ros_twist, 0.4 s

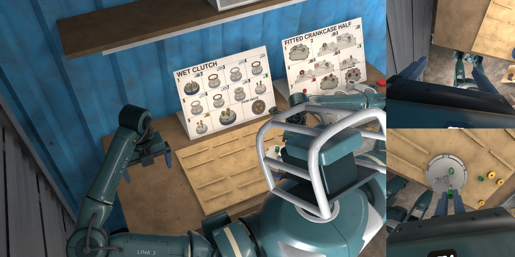R 380 -207 132, 0 -1 -100, 67 -74 1, 14. L 336 319 338, 0 -1 -100, 0 -100 1, 110. Base. Camera -271 389 1126, 65 -23 -73, -39 -92 -6

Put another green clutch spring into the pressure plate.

right_twist: {linear: {x: 0.000, y: -0.006, z: -0.010}, angular: {x: 0.02, y: 0.01, z: 0.00}}
right_gripper: {position: 0.000}
left_twist: {linear: {x: 0.000, y: 0.000, z: 0.000}, angular: {x: 0.00, y: 0.00, z: 0.00}}
left_gripper: {position: 0.110}
cmd_vel: {linear: {x: 0.000, y: 0.000}, angular: {z: 0.000}}
